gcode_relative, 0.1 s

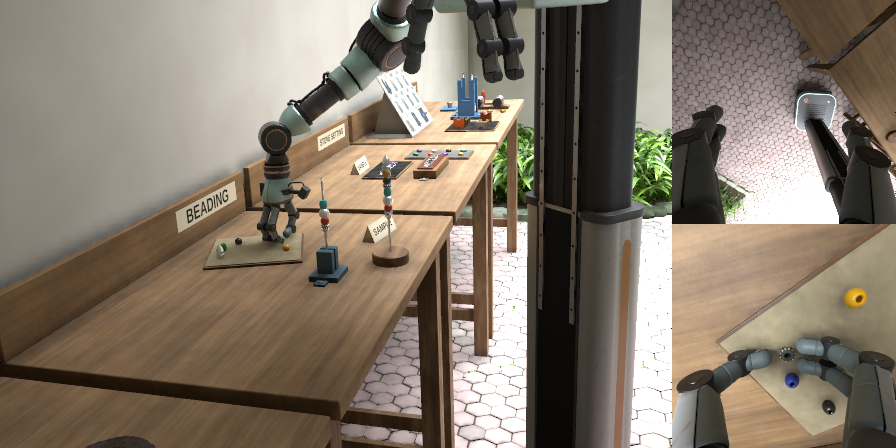R 265 -541 9, 3 2 -100, 82 58 4, 24, tips 0 -21 130, 12 20 131, -12 20 131. L 411 361 448, 0 0 -100, 0 -100 0, 126, tips 0 75 145, 12 -74 147, -12 -74 147. Base. Camera 819 946 501, -41 -87 -28, -90 44 -7

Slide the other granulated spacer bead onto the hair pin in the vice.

T1 G91 G1 X-0.4 Y0.2 Z0.0 A0.0 B0.0 C0.0 S24.7
